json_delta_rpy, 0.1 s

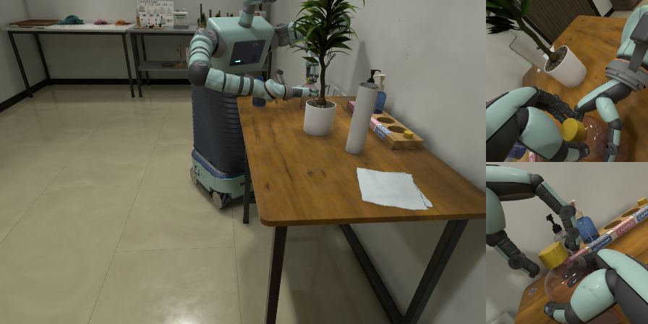R 567 50 802, -34 92 -21, 94 35 1, 36, tips 16 17 103, 18 67 104, 4 65 105. L 576 32 856, -1 0 -100, -91 42 1, 36, tips 13 -15 105, 20 -63 106, 5 -64 105. Base. Camera 1462 -926 1180, -71 50 -49, 57 82 2

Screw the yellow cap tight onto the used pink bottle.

{"right": {"grip": 0.27}, "left": {"rotation": {"roll": 0.0, "pitch": -0.1, "yaw": 11.1}}}
